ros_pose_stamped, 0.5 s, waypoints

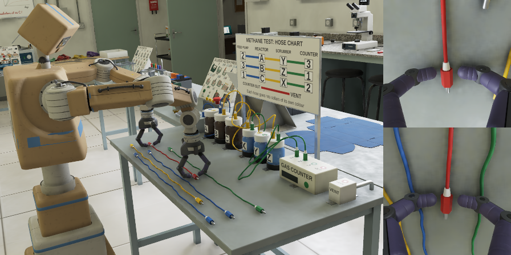R 476 -222 3, 0 0 -100, 100 -7 0, 26, tips 0 -22 130, 0 21 131. L 468 243 0, 0 0 -100, -100 -3 0, 27, tips 0 22 130, 0 -21 131. Base. Camera -133 -1573 629, 40 87 -28, 90 -43 -7
right_pose: {position: {x: 0.4762, y: -0.2224, z: 0.0028}, orientation: {x: 0.731, y: 0.682, z: 0.000, w: 0.001}}
right_gripper: {position: 0.0261}
right_thumb: {thumb_x: 0.0000, thumb_y: -0.0216, thumb_z: 0.1302}
right_index: {index_x: 0.0000, index_y: 0.0211, index_z: 0.1308}
left_pose: {position: {x: 0.4675, y: 0.2426, z: 0.0003}, orientation: {x: -0.716, y: 0.698, z: -0.001, w: 0.001}}
left_gripper: {position: 0.0268}
left_thumb: {thumb_x: 0.0000, thumb_y: 0.0220, thumb_z: 0.1303}
left_index: {index_x: 0.0000, index_y: -0.0214, index_z: 0.1312}
base: {forward: 0.0000, left: 0.0000, turn_left: 0.000}

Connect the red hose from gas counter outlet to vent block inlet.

right_pose: {position: {x: 0.4763, y: -0.2209, z: 0.0033}, orientation: {x: 0.731, y: 0.682, z: 0.000, w: 0.001}}
right_gripper: {position: 0.0164}
right_thumb: {thumb_x: 0.0000, thumb_y: -0.0166, thumb_z: 0.1302}
right_index: {index_x: 0.0000, index_y: 0.0161, index_z: 0.1308}
left_pose: {position: {x: 0.4675, y: 0.2438, z: 0.0008}, orientation: {x: -0.716, y: 0.698, z: -0.001, w: 0.001}}
left_gripper: {position: 0.0152}
left_thumb: {thumb_x: 0.0000, thumb_y: 0.0160, thumb_z: 0.1303}
left_index: {index_x: 0.0000, index_y: -0.0154, index_z: 0.1312}
base: {forward: 0.0001, left: -0.0001, turn_left: 0.000}
